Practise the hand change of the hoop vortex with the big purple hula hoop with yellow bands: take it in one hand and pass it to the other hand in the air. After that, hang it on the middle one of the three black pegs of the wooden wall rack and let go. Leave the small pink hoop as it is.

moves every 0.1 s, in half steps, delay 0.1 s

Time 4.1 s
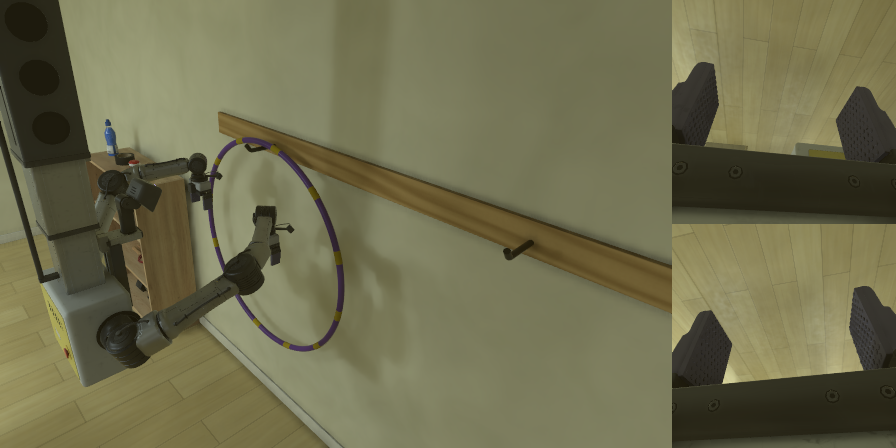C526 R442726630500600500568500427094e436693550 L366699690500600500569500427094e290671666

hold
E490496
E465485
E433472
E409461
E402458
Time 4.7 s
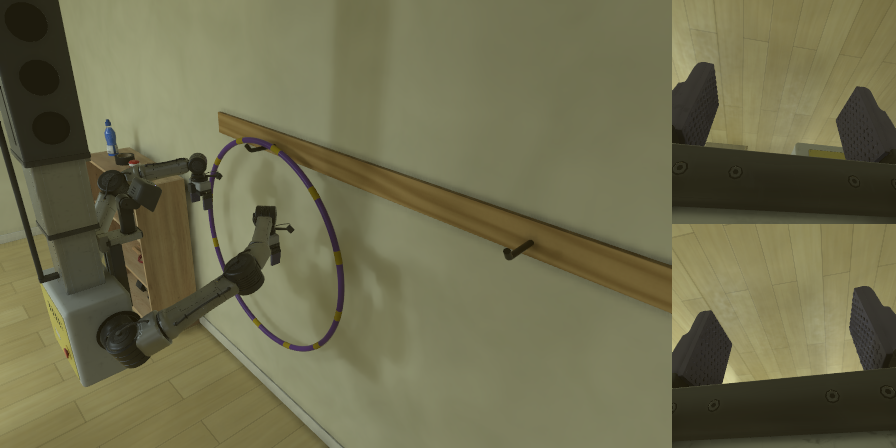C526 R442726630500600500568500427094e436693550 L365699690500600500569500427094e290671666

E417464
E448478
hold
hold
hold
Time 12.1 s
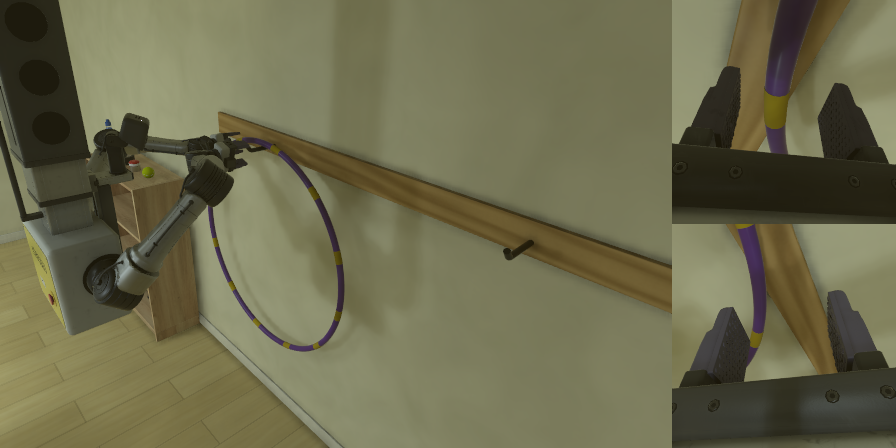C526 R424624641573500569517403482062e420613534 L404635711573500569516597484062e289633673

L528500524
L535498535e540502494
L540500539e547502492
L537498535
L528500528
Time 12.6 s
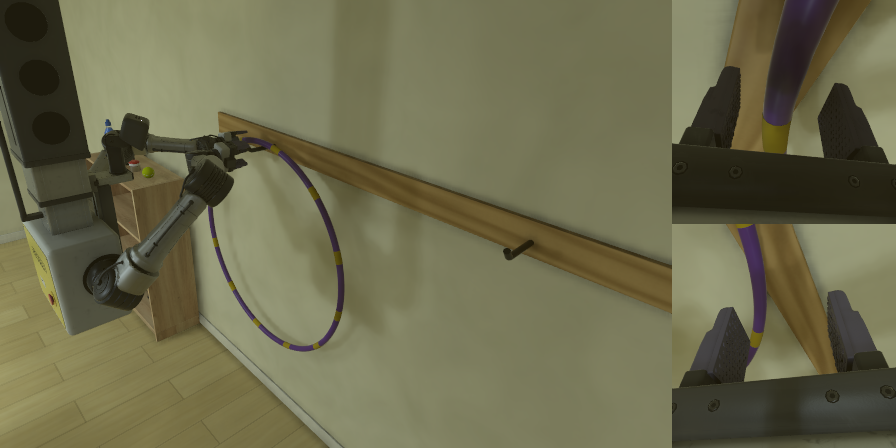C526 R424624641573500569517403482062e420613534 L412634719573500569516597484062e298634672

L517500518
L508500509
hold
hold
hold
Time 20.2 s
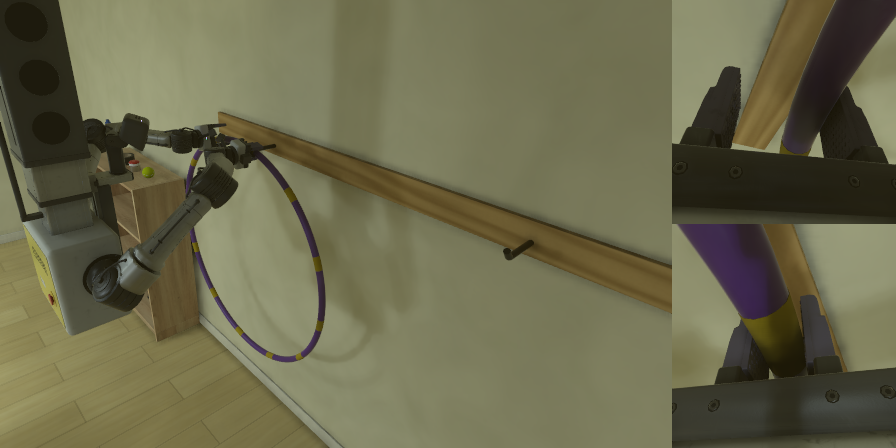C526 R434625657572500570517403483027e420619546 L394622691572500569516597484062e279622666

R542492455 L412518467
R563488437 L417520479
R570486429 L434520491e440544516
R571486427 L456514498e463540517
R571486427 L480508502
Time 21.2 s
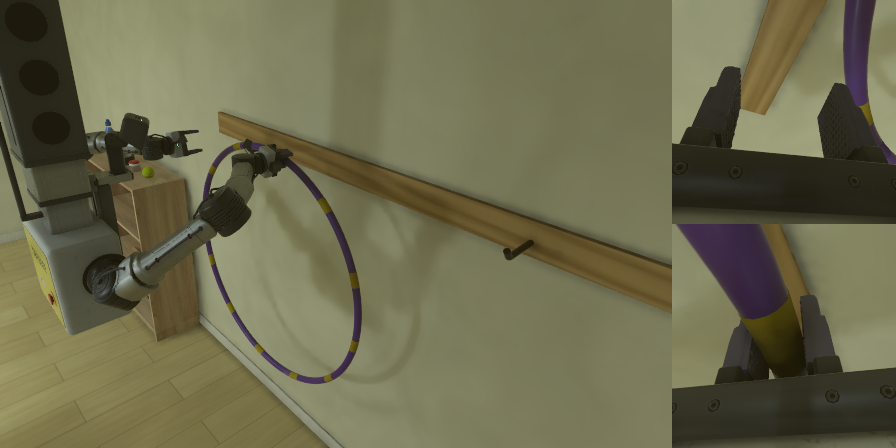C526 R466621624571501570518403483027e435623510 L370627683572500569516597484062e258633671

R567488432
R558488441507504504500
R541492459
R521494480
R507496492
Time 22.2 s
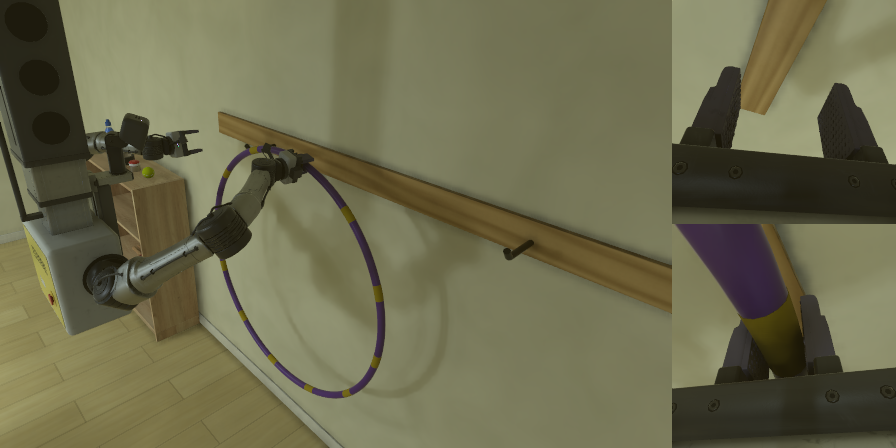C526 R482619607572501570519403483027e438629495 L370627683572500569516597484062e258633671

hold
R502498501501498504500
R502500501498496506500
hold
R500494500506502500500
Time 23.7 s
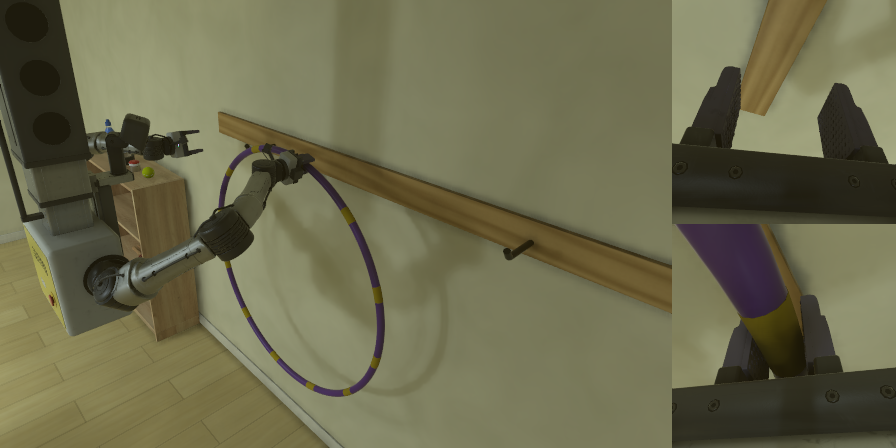C526 R484619606572499569518404480027e440630493 L372627682572500569516597484062e259633669

B501470499
R502494501504502499500 B501465499
R502496501506500500500 B500460499
B500456499
R500500500500496506500 B501451499
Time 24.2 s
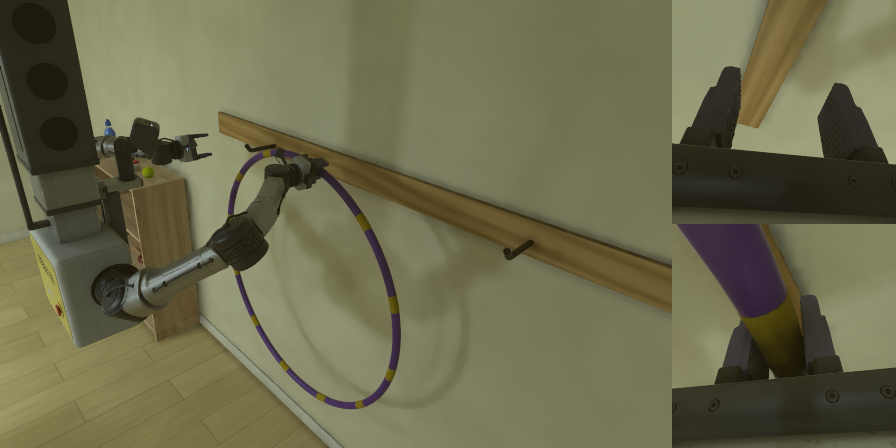C526 R496618593573498568517404480027e451629481 L384627669573500569516597484062e271633657

B501446499
R503496499504502501500 B501442498
B501439498
B501436498
B501433498
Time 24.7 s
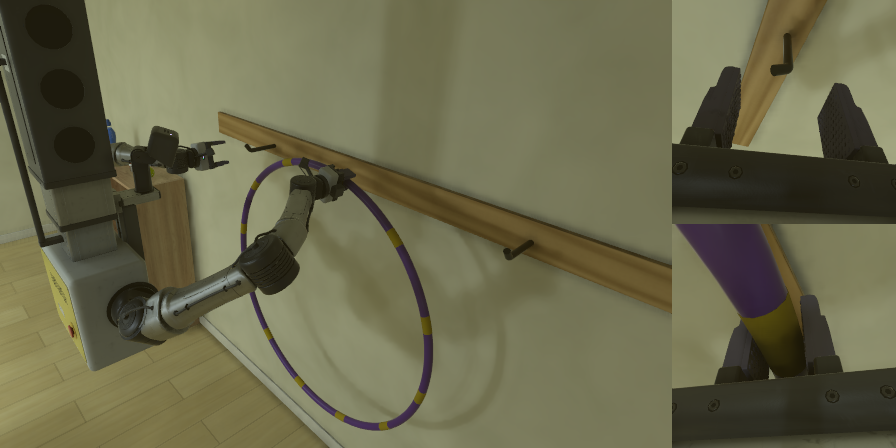C526 R517618570573499568517404480027e472629458 L406627648573500568516597484062e293633636

B501431498
R500496500 B502429498
B502427498
B502426498
B502426498
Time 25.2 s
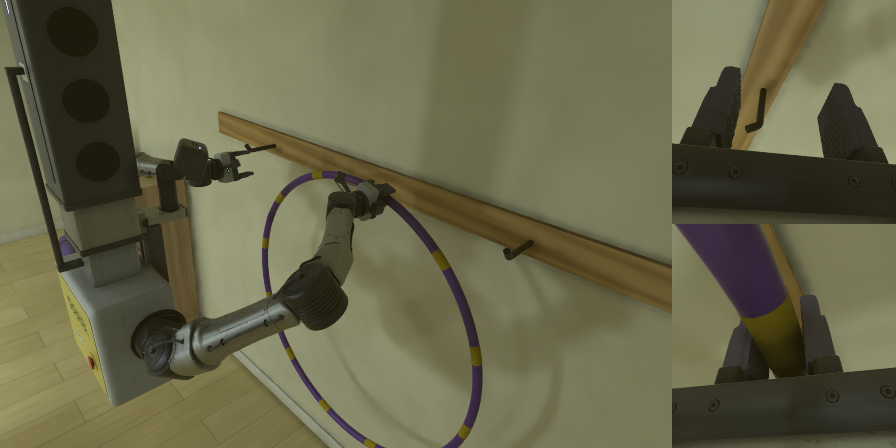C526 R544619541573499568517404480027e497629430 L433627620574500568516597483062e320633609

B502427498
B502428498
B502429498
R500496500506502502500 B502431498
B503433499
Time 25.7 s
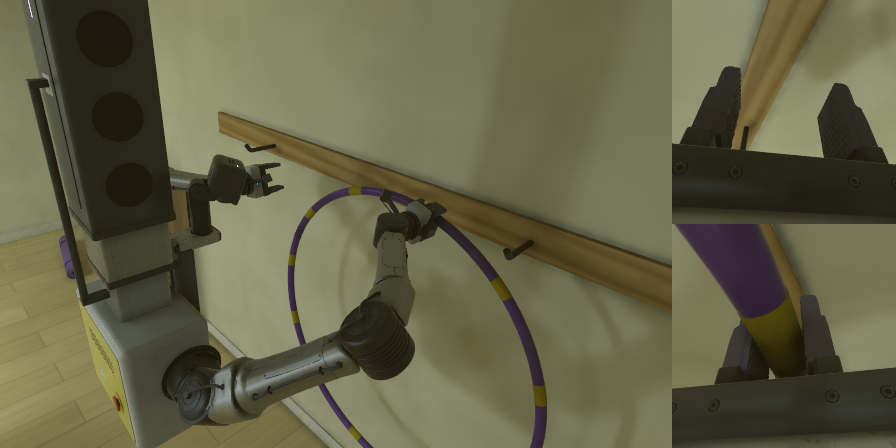C526 R572619511574499567517404480027e525629400 L462627590574500567515597483062e349633580

R500500500500498506500 B503435499
B502438498
B502442498
R500494500506502500500 B502446498
R499496502 B502450499
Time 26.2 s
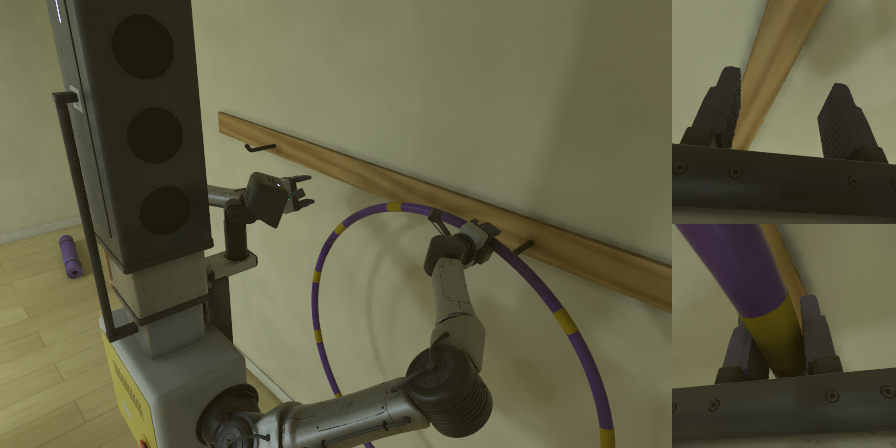C526 R596619485574501567518404481027e548629374 L487627565574500567515597483062e374633556

B502454499
R502500501500498506500 B502459499
B501465499
R499496502 B501470499
R498496501506502500500 B501476499
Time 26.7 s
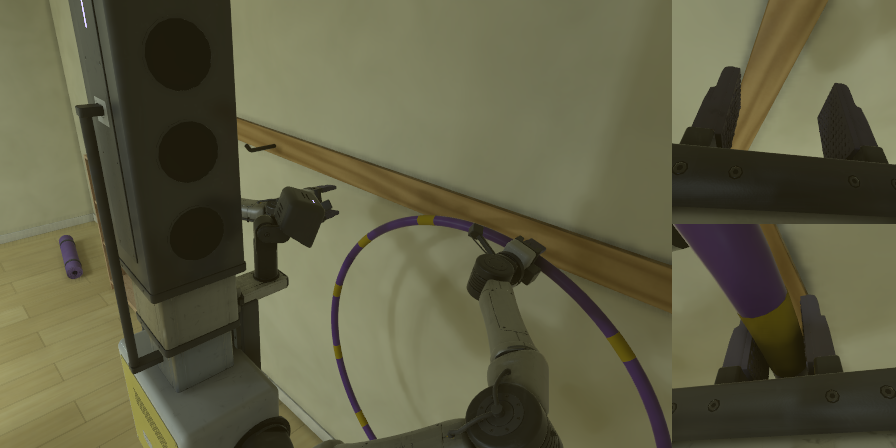C526 R613619467574502567519404482027e564629356 L504627547575500567515597483062e391633538

B501482499
R500500500500498506500 B501488500
B500493500
hold
hold
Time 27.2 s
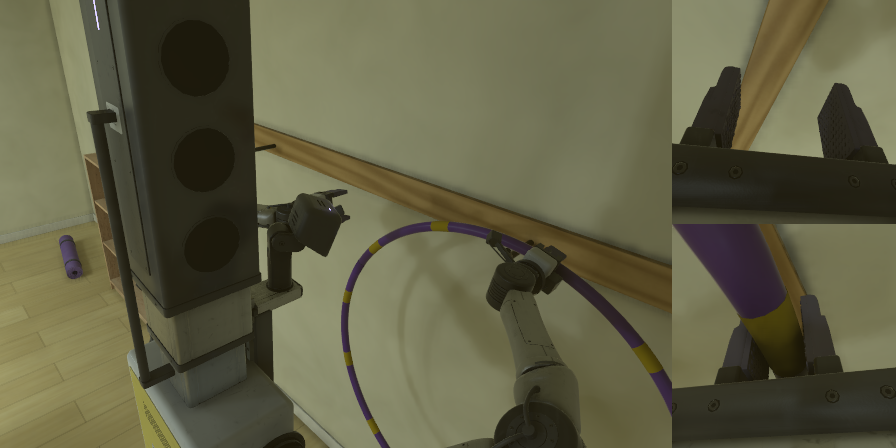C526 R620619460574502567519403482027e571629349 L510627540575500566515597483062e397633532

R499496502506500500500
hold
hold
R500498500498498506500
R502496501501502502500
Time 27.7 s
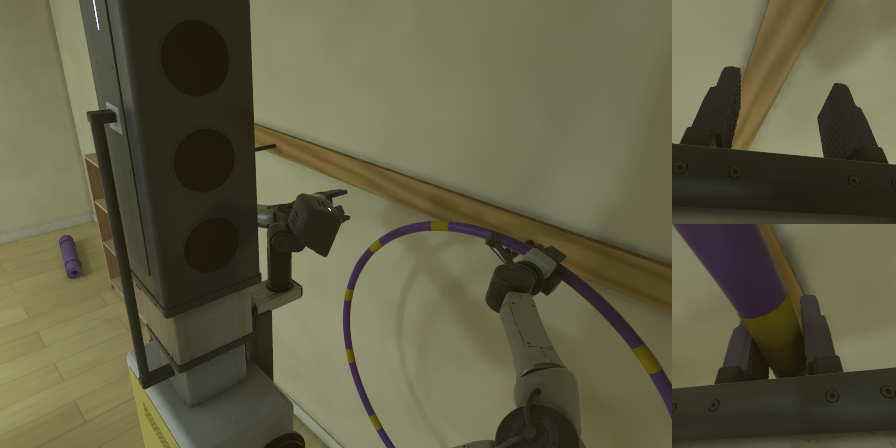C526 R619619460574500567518404480027e571629349 L510627540575500566515597483062e397633532

R502496501506504500500
hold
hold
R505500506
R511498512498498506500
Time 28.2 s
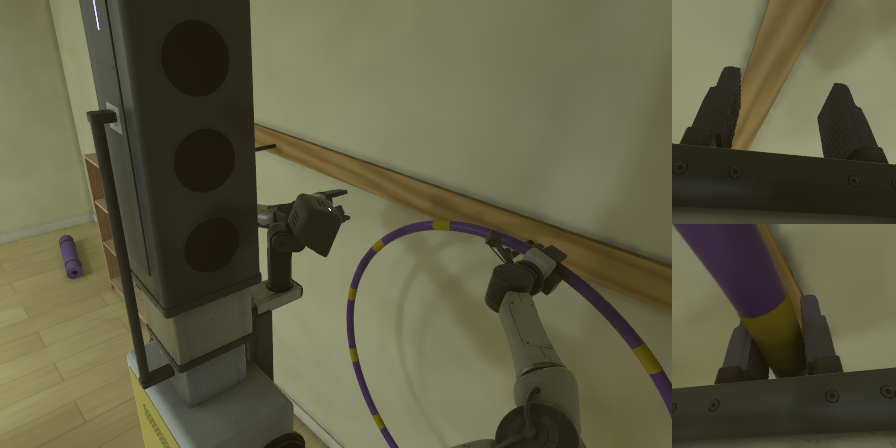C526 R620619460575498566516404479027e571630350 L510627540575500566515597483062e397633532

R520494523504502501500
R528494533
R535496544
R538498549503496503500
R540500549e498494556
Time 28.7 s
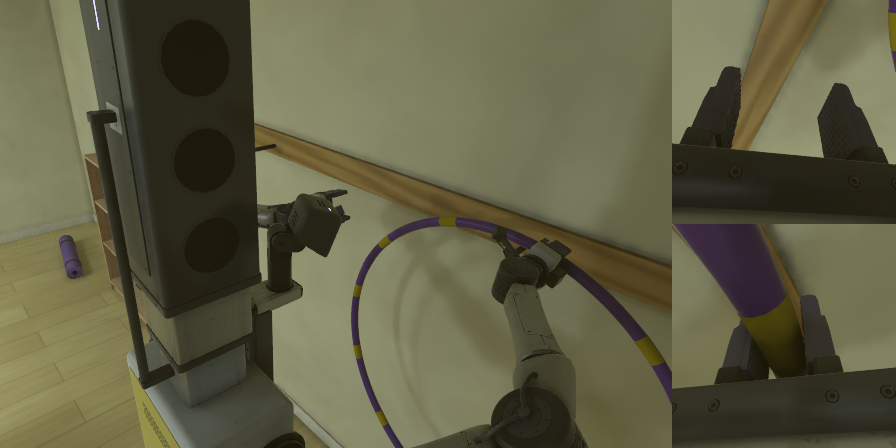C526 R626618467575498566516404479027e572629358 L510627540575500566515597483062e397633532

R540500549501498502500e489484559
R540500549504500501500
R540506549
R537520544503498503500
R532532539501496504500
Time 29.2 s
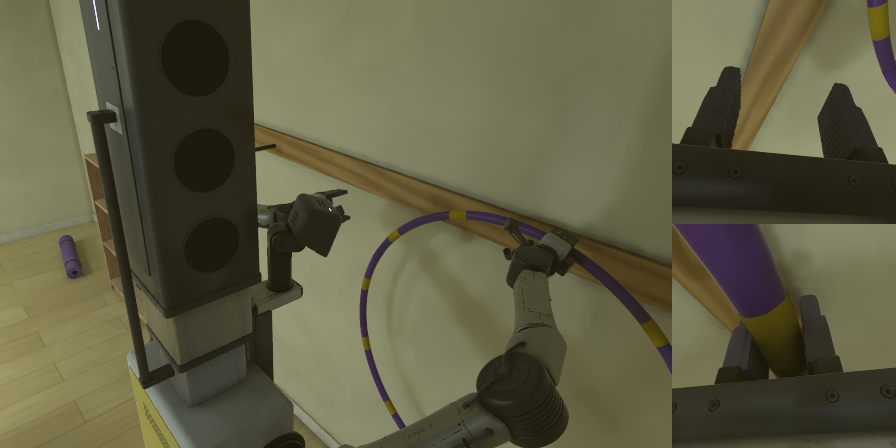C526 R637620481574499568517404479027e572629374 L510627540575500566515597483062e397633532

R525542528
R517546522
R511538512
R507526506
R504516501
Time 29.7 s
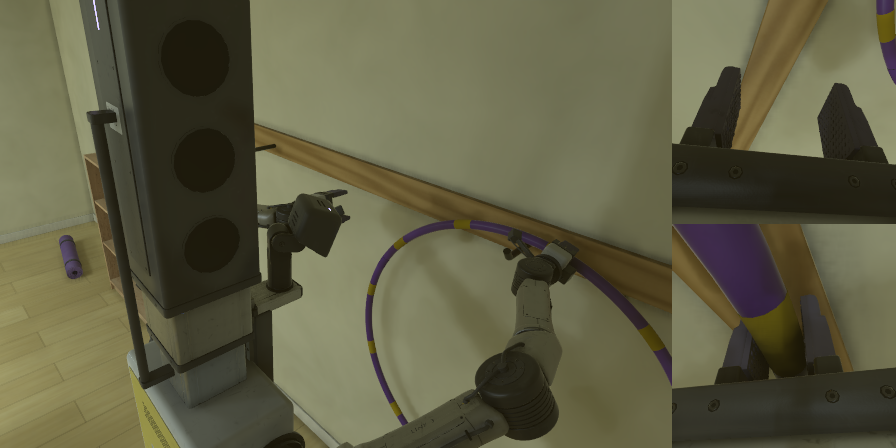C526 R643630488573498568517404479027e575637383 L510627540575500566515597483062e397633532

R502508501
R500498500
hold
R502500501503498503500
R500500500500496506500
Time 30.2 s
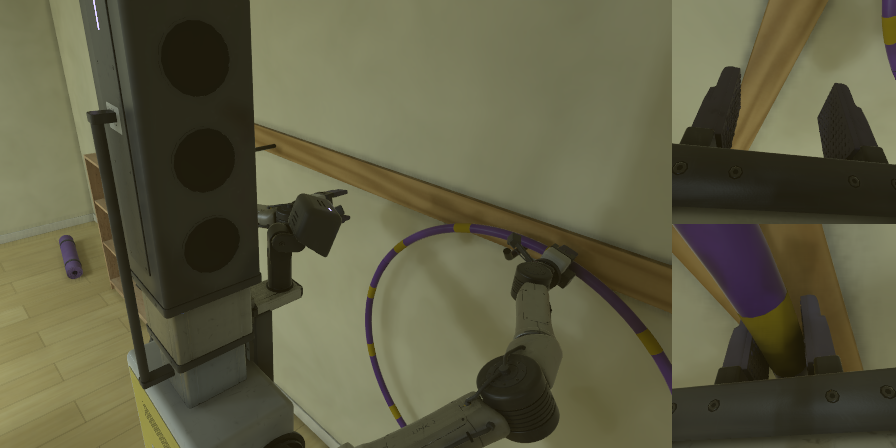C526 R643633489573498568517404479027e576638383 L510627540575500566515597483062e397633532

hold
hold
hold
hold
R500502500
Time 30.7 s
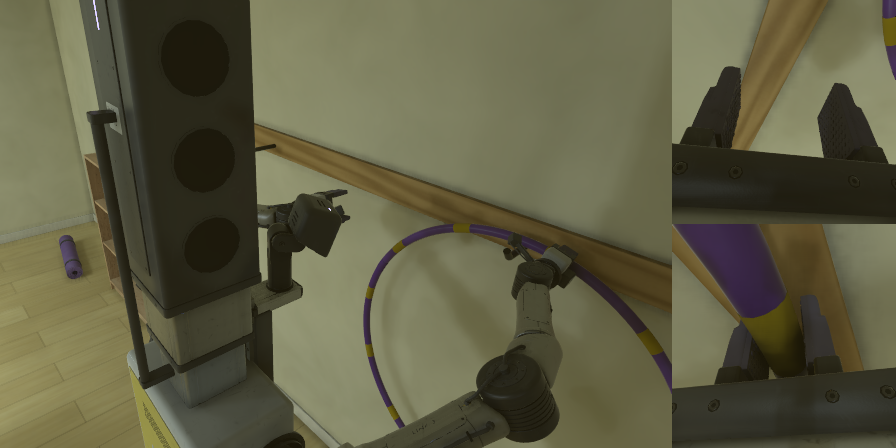C526 R643633489573499569517404480027e576638383 L510627540575500566515597483062e397633532

R502500501
hold
hold
hold
hold
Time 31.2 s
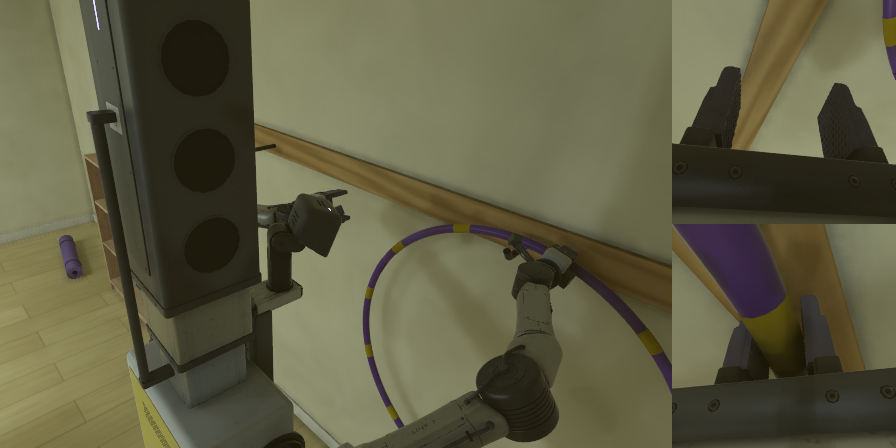C526 R644633489573499569518404480027e576638383 L510627540575500566515597483062e397633532

R498500499499500502535
R500498500500502500500
hold
hold
hold
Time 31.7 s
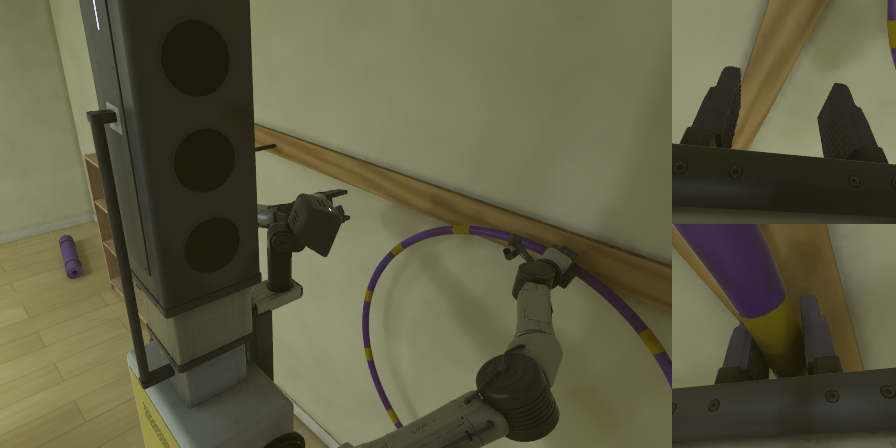C526 R643633489572500569518403482027e576637383 L510627540575500566515597483062e397633532

hold
hold
hold
hold
hold
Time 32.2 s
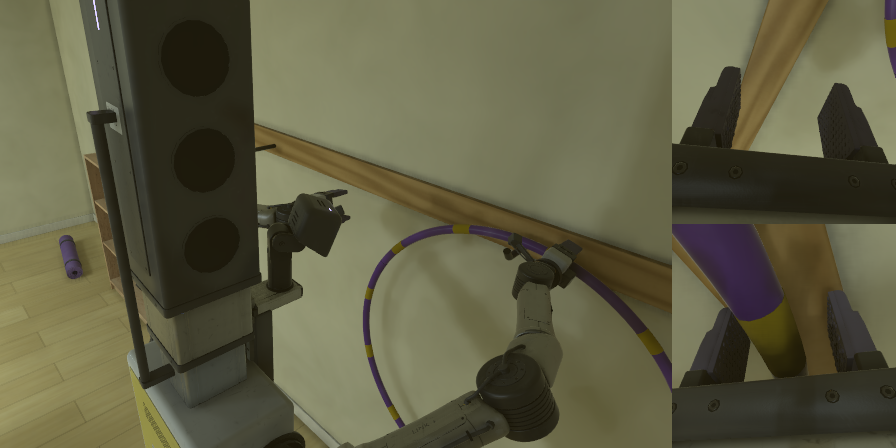C526 R643633489572500569518404481062e576638383 L510627540575500566515597483062e397633532

R495500496
R487500488
R472500473
R455500456
R442500443
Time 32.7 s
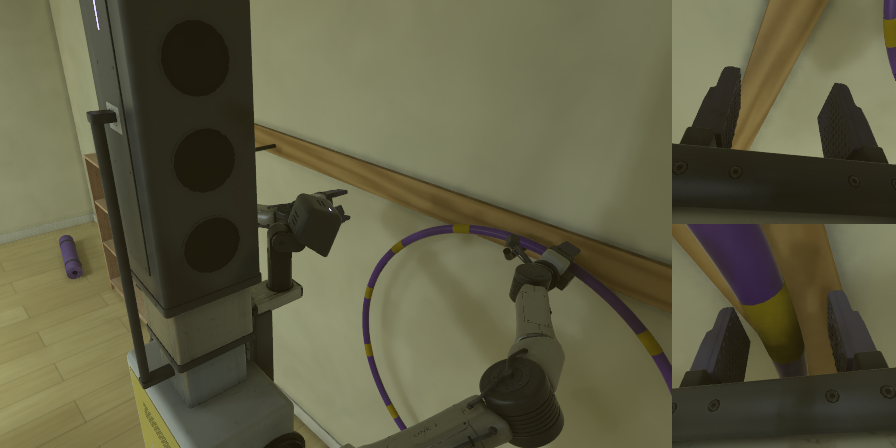C526 R640633486572500569518404481062e576637378 L510627540575500566515597483062e397633532

R434500435
R432500434
R436500440
R448500451
R466500467
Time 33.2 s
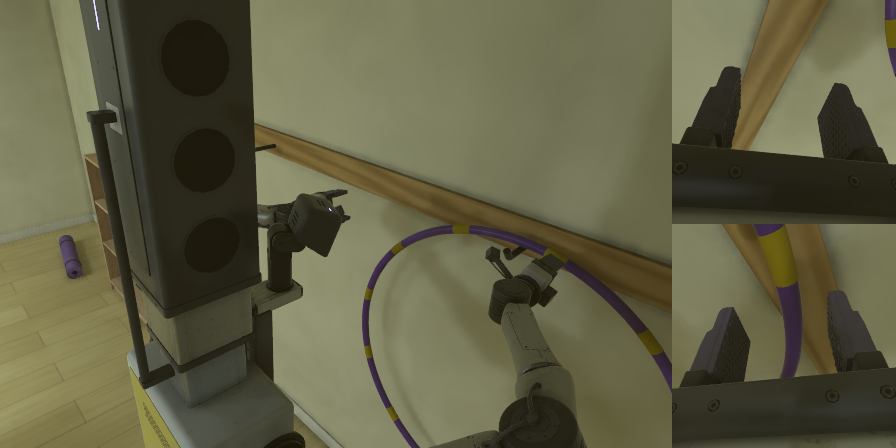C526 R623633469572500569518404481062e576635357 L510627540575500566515597483062e397633532

R482500482
R493500494
hold
hold
hold
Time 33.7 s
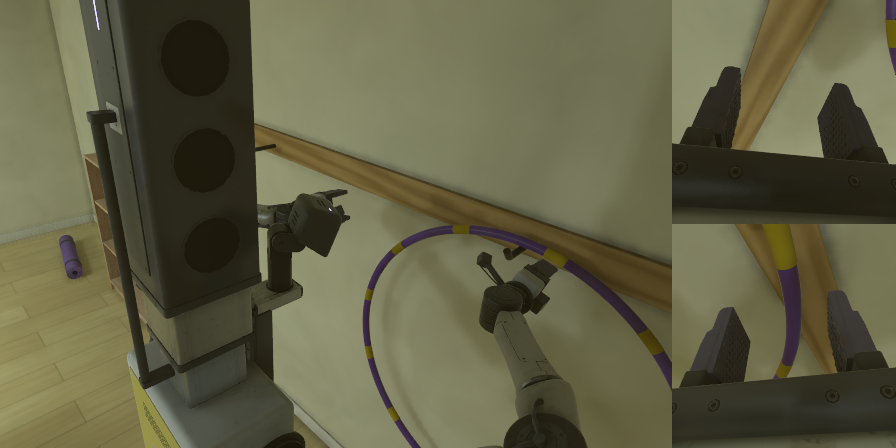C526 R618633464572500569518404481062e575636351 L510627540575500566515597483062e397633532

hold
R500498500
hold
hold
hold
